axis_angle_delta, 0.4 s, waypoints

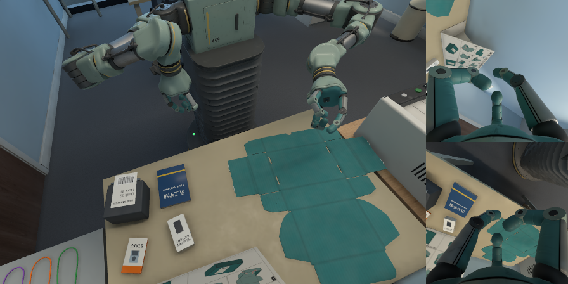R 394 -277 212, 0 0 -100, 0 100 0, 9, tips 0 0 147, 17 9 108, -16 10 108. L 685 40 280, 86 -49 -15, 51 79 34, 9, tips 0 0 147, 16 -10 108, -16 -10 108. Base. Camera 906 -321 704, -57 15 -81, 35 93 -7

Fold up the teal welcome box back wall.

right position: 0.0 0.0 0.1; gripper: 1.0; thumb: 0.0 0.0 0.0; index: 0.0 0.0 0.0; middle: 0.0 0.0 0.0
left position: -1.7 4.8 -4.0; rotation: -0.53 0.63 0.57 38.5; gripper: 0.9; thumb: 0.0 0.0 0.1; index: -0.1 0.1 0.0; middle: 0.1 0.0 0.1
base: 0.0 0.0 0.0
